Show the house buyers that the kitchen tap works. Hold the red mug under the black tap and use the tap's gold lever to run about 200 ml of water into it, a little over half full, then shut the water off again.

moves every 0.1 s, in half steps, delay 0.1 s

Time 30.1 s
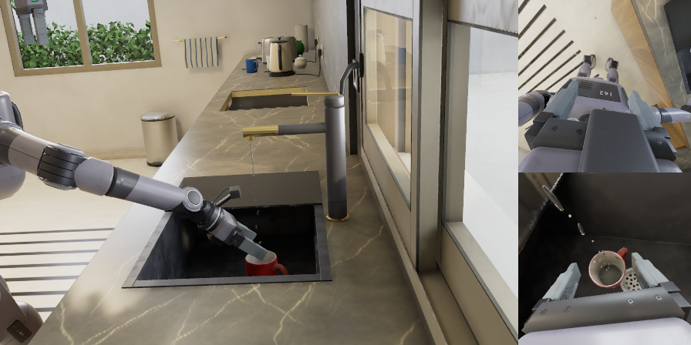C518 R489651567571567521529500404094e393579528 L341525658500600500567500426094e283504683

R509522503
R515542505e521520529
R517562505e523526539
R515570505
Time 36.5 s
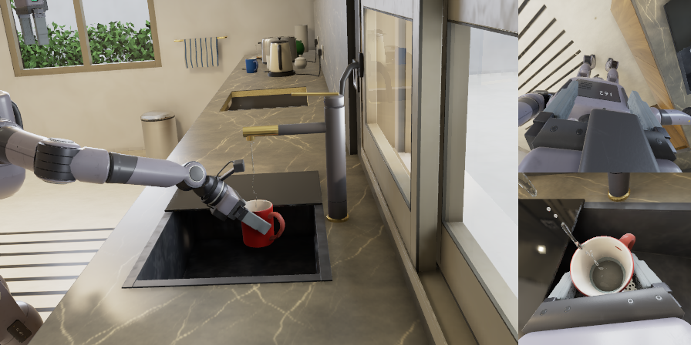C518 R493635568571567521529500404082e392575526 L341525658500600500567500426094e283504683

hold
hold
hold
hold
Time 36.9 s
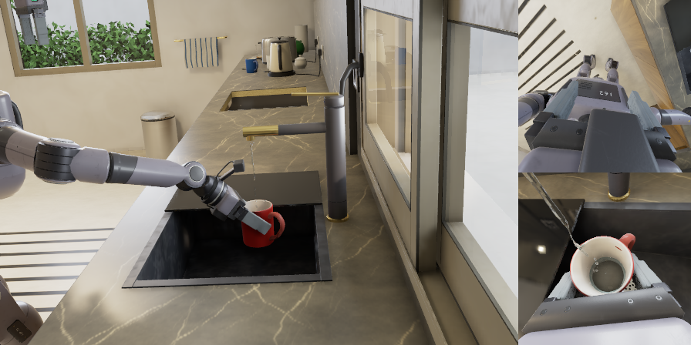C518 R493635568571567521529500404082e392575526 L341525658500600500567500426094e283504683

hold
hold
hold
hold
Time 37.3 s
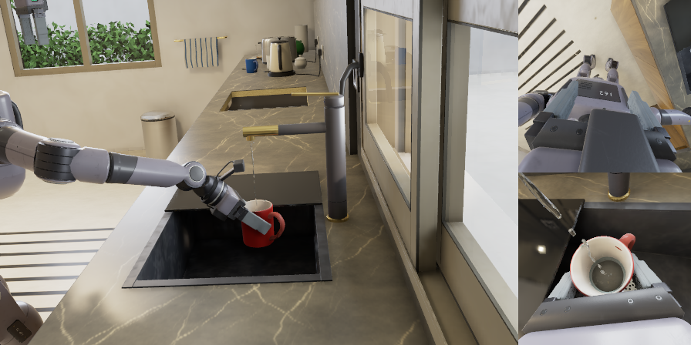C518 R493635568571567521529500404082e392575526 L341525658500600500567500426094e283504683

hold
hold
hold
hold
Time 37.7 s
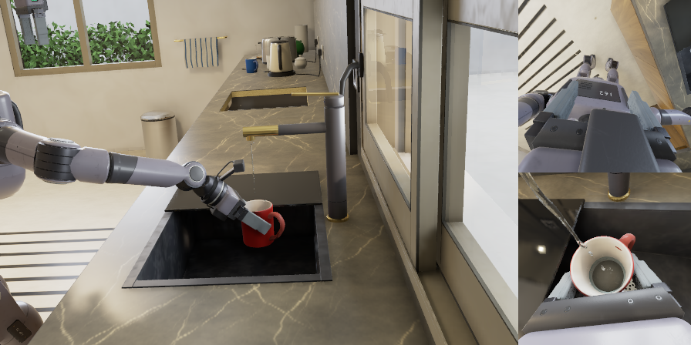C518 R493635568571567521529500404082e392575526 L341525658500600500567500426094e283504683

hold
hold
hold
hold
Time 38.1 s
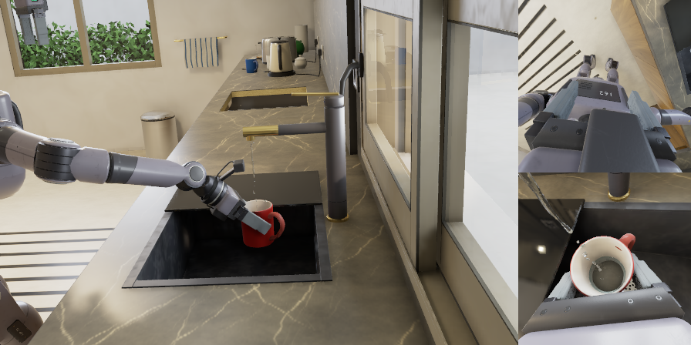C518 R493635568571567521529500404082e392575526 L341525658500600500567500426094e283504683

hold
hold
hold
hold
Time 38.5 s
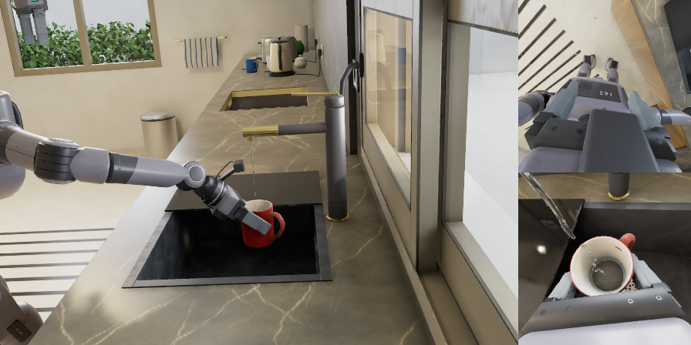C518 R493635568571567521529500404082e392575526 L341525658500600500567500426094e283504683

hold
hold
hold
hold
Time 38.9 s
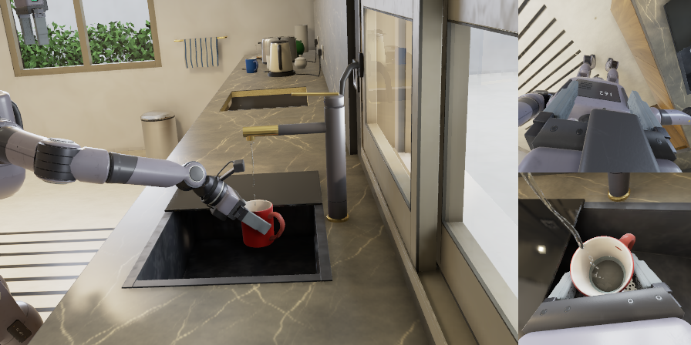C518 R493635568571567521529500404082e392575526 L341525658500600500567500426094e283504683

hold
hold
hold
hold
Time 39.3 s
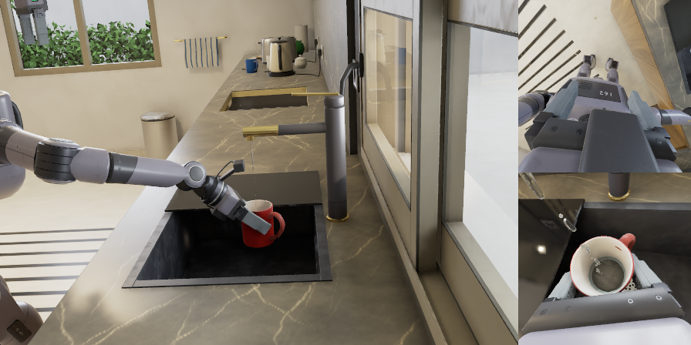C518 R493635568571567521529500404082e392575526 L341525658500600500567500426094e283504683

hold
hold
hold
hold
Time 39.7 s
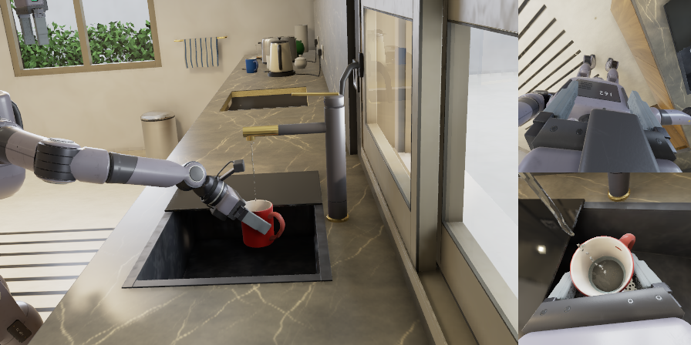C518 R493635568571567521529500404082e392575526 L341525658500600500567500426094e283504683

hold
hold
hold
hold
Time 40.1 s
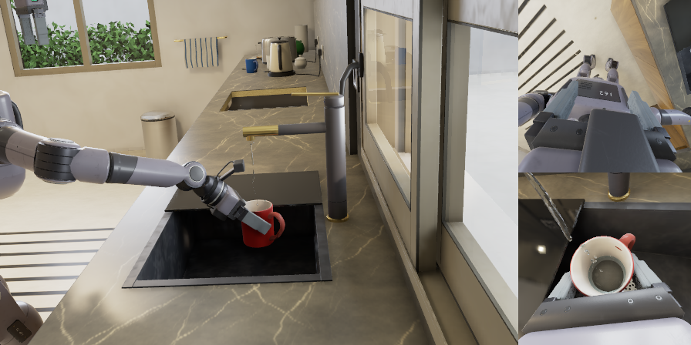C518 R493635568571567521529500404082e392575526 L341525658500600500567500426094e283504683

hold
hold
hold
hold
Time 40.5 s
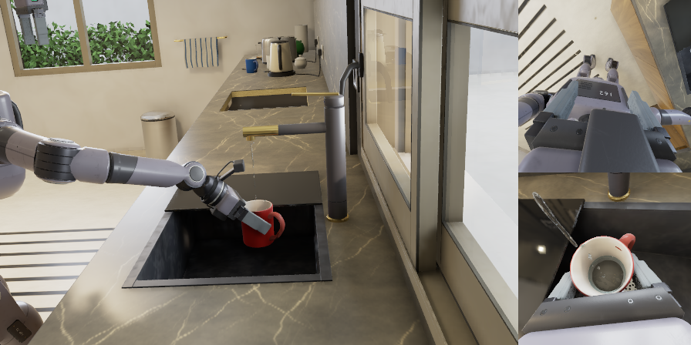C518 R493635568571567521529500404082e392575526 L341525658500600500567500426094e283504683

hold
hold
hold
hold
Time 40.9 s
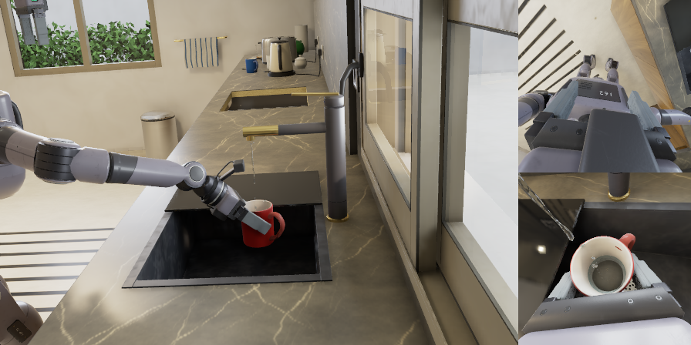C518 R493635568571567521529500404082e392575526 L341525658500600500567500426094e283504683

hold
hold
hold
hold
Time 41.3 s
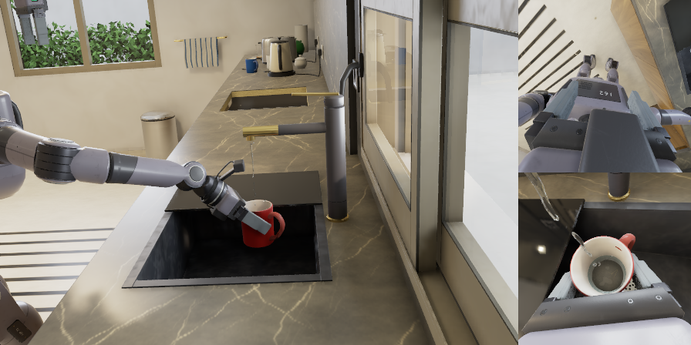C518 R493635568571567521529500404082e392575526 L341525658500600500567500426094e283504683

hold
hold
hold
hold
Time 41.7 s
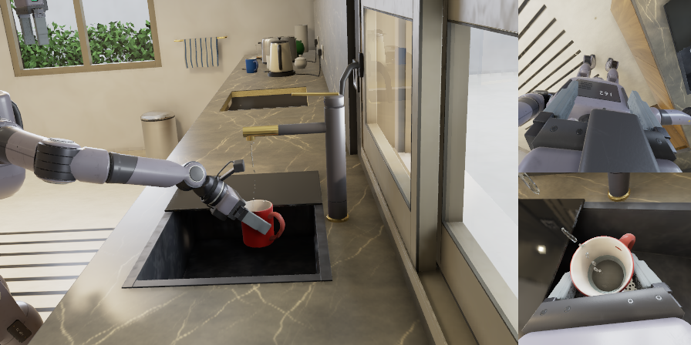C518 R493635568571567521529500404082e392575526 L341525658500600500567500426094e283504683

hold
hold
hold
hold
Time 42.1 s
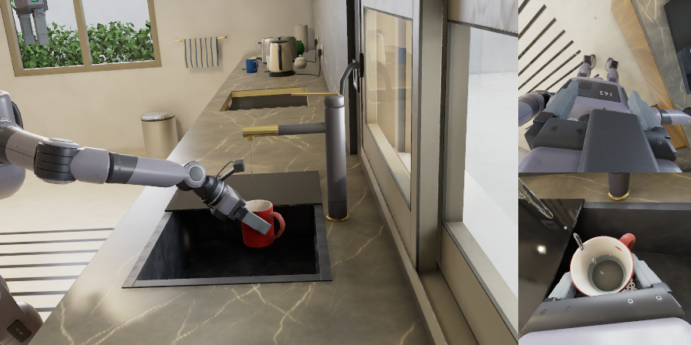C518 R493635568571567521529500404082e392575526 L341525658500600500567500426094e283504683

hold
hold
hold
hold
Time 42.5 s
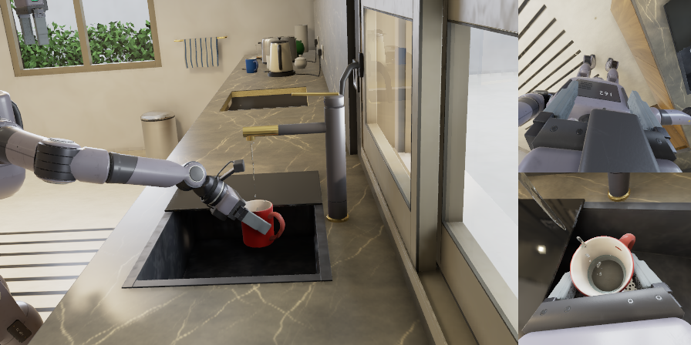C518 R493635568571567521529500404082e392575526 L341525658500600500567500426094e283504683

hold
hold
hold
hold
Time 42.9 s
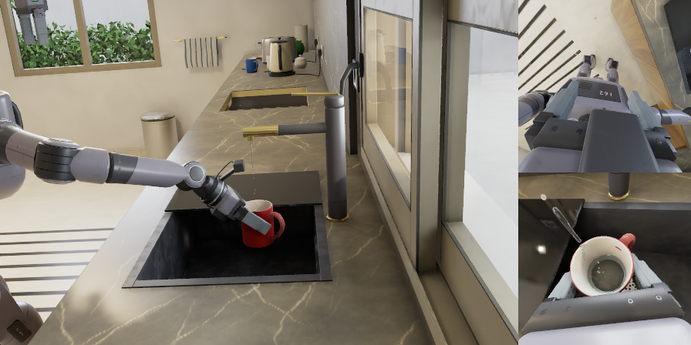C518 R493635568571567521529500404082e392575526 L341525658500600500567500426094e283504683

hold
hold
hold
hold
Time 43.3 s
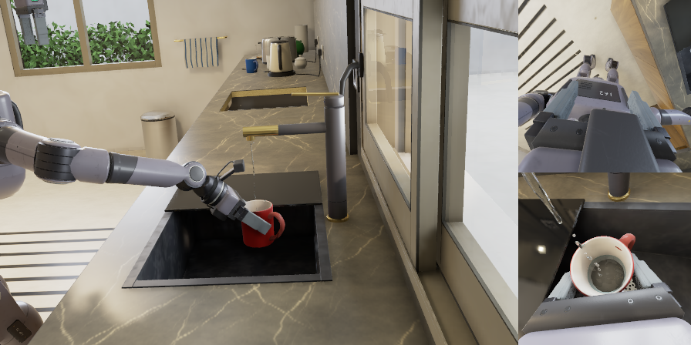C518 R493635568571567521529500404082e392575526 L341525658500600500567500426094e283504683

hold
hold
hold
hold
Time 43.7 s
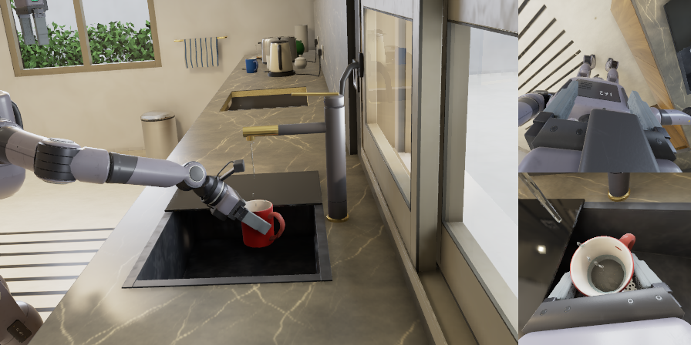C518 R493635568571567521529500404082e392575526 L341525658500600500567500426094e283504683

hold
hold
hold
hold
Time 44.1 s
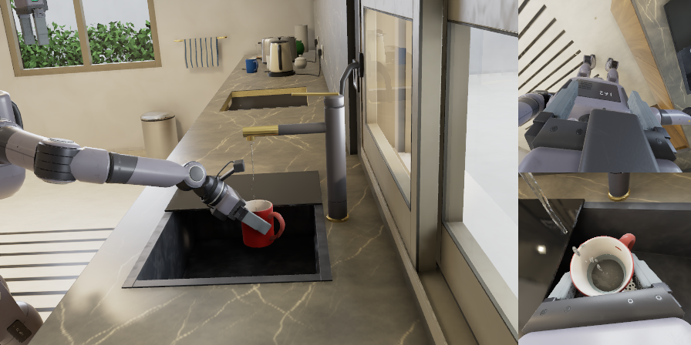C518 R493635568571567521529500404082e392575526 L341525658500600500567500426094e283504683

hold
hold
hold
hold
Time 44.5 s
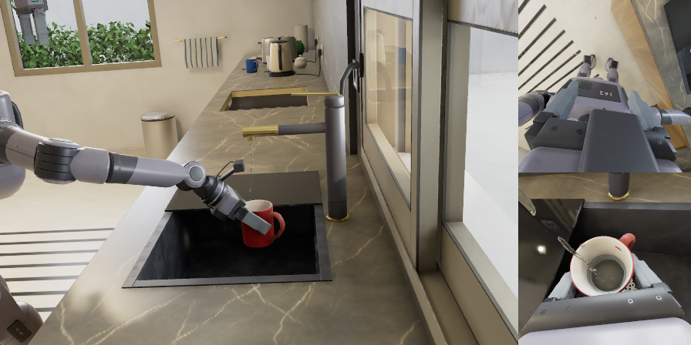C518 R493635568571567521529500404082e392575526 L341525658500600500567500426094e283504683

hold
hold
hold
hold
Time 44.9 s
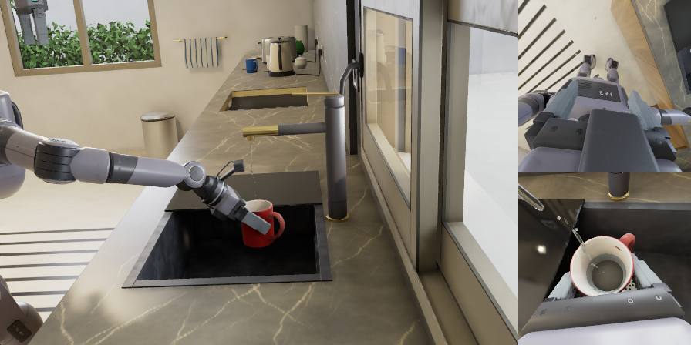C518 R493635568571567521529500404082e392575526 L341525658500600500567500426094e283504683

hold
hold
hold
hold
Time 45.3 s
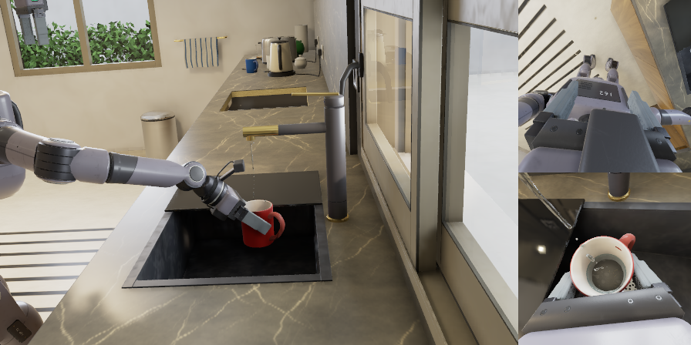C518 R493635568571567521529500404082e392575526 L341525658500600500567500426094e283504683

hold
hold
hold
hold
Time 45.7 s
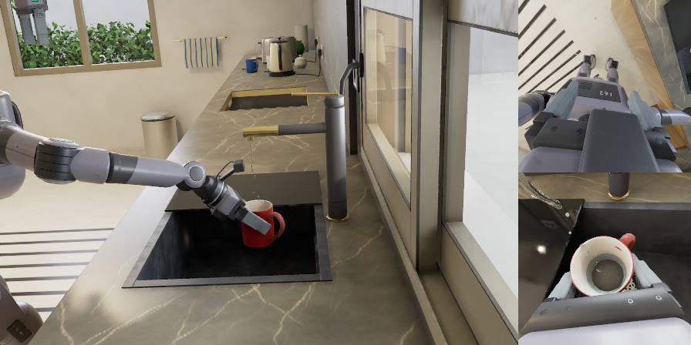C518 R493635568571567521529500404082e392575526 L341525658500600500567500426094e283504683

hold
hold
hold
hold
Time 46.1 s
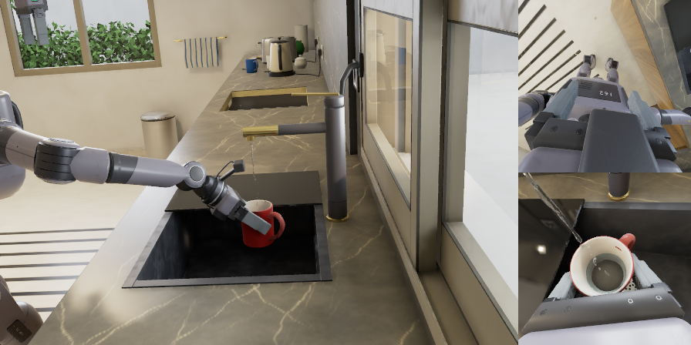C518 R493635568571567521529500404082e392575526 L341525658500600500567500426094e283504683

hold
hold
hold
hold
